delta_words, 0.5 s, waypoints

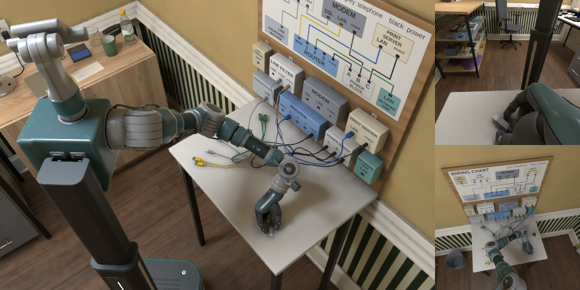R 90 1233 659, 14 83 -53, -97 0 -25, 12, tips 15 28 124, 15 67 126, 6 44 75, -10 40 66, -22 39 59. Base. Camera 1248, -6 76 65, 100 8 0

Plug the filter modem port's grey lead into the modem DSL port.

R down 5 tipaway 0 close 1t500501500i499499499m500500500r500500499l500500500 B500500500
